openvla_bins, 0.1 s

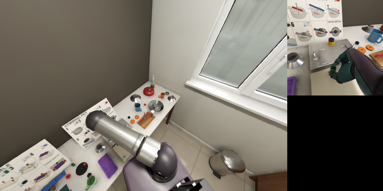R -208 412 867, -49 68 54, -21 -69 69, 7, tips 15 32 124, 15 62 125, 7 45 63, -10 43 56, -22 42 51. Base. Camera 988, 0 -71 -71

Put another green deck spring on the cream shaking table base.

127 130 130 128 128 128 0 128 128 128 128 128 128 128 128 128 128 128 128 128 128 128 128 128 128
